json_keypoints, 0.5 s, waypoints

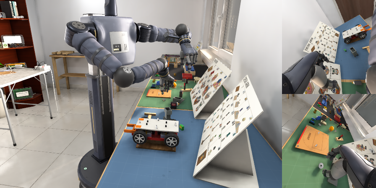R 254 247 820, 0 0 -100, -26 97 0, 38, tips 15 20 125, 23 74 126, 6 73 125, -10 40 66, -21 39 60. L 430 201 1002, 1 0 -100, -87 50 0, 46, tips 15 -5 124, 15 -88 125, 6 -44 74, -10 -40 66, -22 -39 60. Base. Camera 996 -686 1216, -68 66 -33, 70 72 0
{"right": {"points": [254.7, 248.0, 940.5, 261.9, 219.3, 820.6, 246.7, 275.7, 820.4], "thumb": [15.4, 20.4, 124.8], "index": [23.3, 74.1, 125.7], "middle": [6.2, 73.4, 125.2], "ring": [-10.0, 40.2, 65.7], "little": [-21.3, 39.3, 59.5]}, "left": {"points": [429.1, 200.4, 1122.4, 401.3, 217.3, 1002.3, 458.4, 184.4, 1002.5], "thumb": [15.1, -5.0, 124.3], "index": [15.3, -88.3, 125.3], "middle": [6.1, -43.5, 74.0], "ring": [-9.7, -39.9, 65.9], "little": [-21.7, -38.6, 59.8]}, "base": [0.0, 0.0, 0.000]}

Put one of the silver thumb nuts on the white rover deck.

{"right": {"points": [252.6, 249.0, 882.7, 260.1, 221.0, 762.6, 245.2, 277.7, 762.7], "thumb": [15.5, 20.1, 124.9], "index": [23.3, 74.2, 125.8], "middle": [6.2, 73.6, 125.2], "ring": [-10.0, 40.2, 65.8], "little": [-21.1, 39.3, 59.6]}, "left": {"points": [429.0, 200.0, 1122.2, 401.2, 216.9, 1002.1, 458.3, 184.0, 1002.3], "thumb": [14.9, -4.4, 124.3], "middle": [6.1, -43.5, 73.4], "ring": [-9.8, -39.8, 65.9], "little": [-21.5, -39.1, 59.6]}}
